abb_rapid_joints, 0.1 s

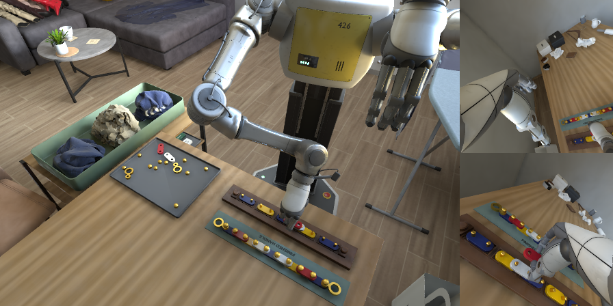R joints 68 21 -103 107 27 -87 125, 535 47 66, 0 0 -100, 99 -15 0, 9, tips 17 35 122, 18 70 123, 7 49 68, -11 46 60. L joints 100 63 -58 123 83 -96 82, 581 130 582, 0 0 -100, -100 0 0, 104, tips 9 10 133, 25 -112 135, 6 -113 135, -11 -113 131. Torso joints 775. Base. Camera 1056 45 863, -66 -27 -71, -37 93 -1
T_ROB_R: MoveAbsJ [67.9,21.1,-102.6,107.4,26.8,-87.2,124.5], vmax, fine, tool0;
T_ROB_R: g_MoveTo 8.6;
T_ROB_R: Set_thumb [17.1,34.6,122.0];
T_ROB_R: Set_index [17.9,69.9,123.5];
T_ROB_R: Set_middle [6.8,48.9,67.7];
T_ROB_R: Set_ring [-10.7,46.2,60.2];
T_ROB_L: MoveAbsJ [99.8,62.7,-58.1,123.0,83.3,-96.4,81.6], vmax, fine, tool0;
T_ROB_L: g_MoveTo 103.7;
T_ROB_L: Set_thumb [8.8,10.0,133.1];
T_ROB_L: Set_index [24.9,-112.4,134.9];
T_ROB_L: Set_middle [6.5,-112.6,135.3];
T_ROB_L: Set_ring [-11.3,-113.2,131.3];
Set_torso [775.4];
Set_base [0.0,0.0,0.0];

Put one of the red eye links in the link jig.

T_ROB_R: MoveAbsJ [68.5,13.8,-101.1,101.2,29.6,-89.8,125.6], vmax, fine, tool0;
T_ROB_R: g_MoveTo 0.0;
T_ROB_R: Set_thumb [16.1,41.6,120.0];
T_ROB_R: Set_index [18.9,62.4,120.1];
T_ROB_R: Set_middle [6.8,48.9,67.6];
T_ROB_R: Set_ring [-10.7,45.5,60.7];
